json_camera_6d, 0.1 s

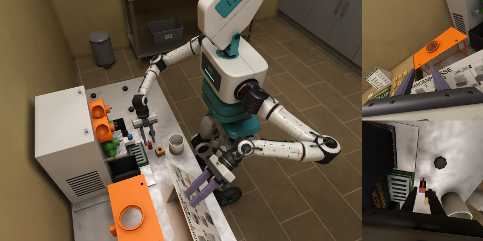R -178 119 1403, 13 86 50, 93 -28 25, 36. L 35 274 880, -71 71 4, -24 -29 92, 52. Base. Camera 1190, 0 -66 -75
{"right": {"position": [-0.178, 0.119, 1.403], "rotation": [-0.358, -0.432, 0.828, 0.925, -0.285, 0.251], "gripper": 0.036}, "left": {"position": [0.035, 0.274, 0.880], "rotation": [-0.666, -0.643, -0.378, -0.241, -0.294, 0.925], "gripper": 0.052}, "base": [0.000, 0.000, 0.000]}

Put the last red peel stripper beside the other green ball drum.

{"right": {"position": [-0.177, 0.136, 1.418], "rotation": [-0.361, -0.428, 0.828, 0.924, -0.286, 0.255], "gripper": 0.036}, "left": {"position": [0.035, 0.273, 0.880], "rotation": [-0.666, -0.643, -0.378, -0.241, -0.294, 0.925], "gripper": 0.052}, "base": [0.000, 0.000, 0.000]}
